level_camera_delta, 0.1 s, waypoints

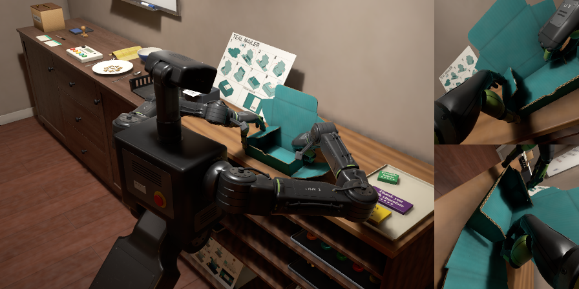R 307 852 1368, 29 91 29, -62 -6 78, 0, tips 18 37 105, 19 51 107, 6 46 62, -10 43 56, -22 42 51. L 127 803 1445, 26 93 25, -69 36 -63, 87, tips 15 3 125, 20 -98 126, 4 -101 126, -13 -98 122, -28 -98 105. Base. Camera 878, 0 50 87, 100 1 0

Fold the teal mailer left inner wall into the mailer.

R499513499498499501501t501516491i503486491m500500501r500499500l500500500 L502504501498501501488t500491501i501502501m500500499r500502500l500501501 B500500500
